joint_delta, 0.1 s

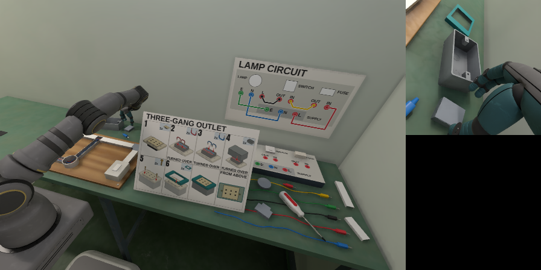R joints 21 63 35 47 7 64 -79, 631 41 55, 0 2 -100, 35 93 2, 52, tips 13 7 104, 18 72 105, 4 71 105. Torso joints 492. Base. Camera -103 -515 600, 80 15 -58, 24 -97 8

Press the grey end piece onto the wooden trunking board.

R500509499501499491492501t500500500i500500500m500500500 B500500500
